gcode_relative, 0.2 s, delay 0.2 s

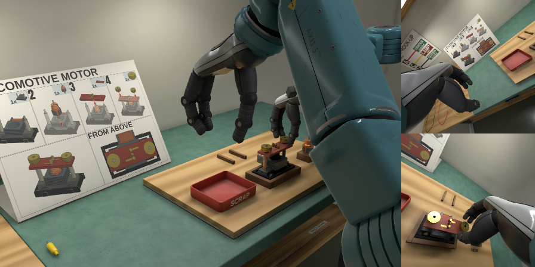R 506 -29 116, 0 1 -100, 87 -50 -1, 33, tips 15 23 124, 24 71 125, 7 71 125. L 407 396 282, 0 0 -100, -100 0 0, 42, tips 15 -19 125, 23 -75 126, 6 -76 126. Base. Camera 114 822 472, 57 -74 -36, -79 -61 1

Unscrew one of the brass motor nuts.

T1 G91 G1 X0.1 Y-0.1 Z-0.6 A0.3 B-0.1 C-24.1 S32.9
T1 M100 (thumb) 0.0 1.0 -0.4
T1 M100 (index) -0.5 -1.0 0.0
T2 G91 G1 X0.0 Y0.0 Z0.0 A0.0 B0.0 C0.0 S42.0
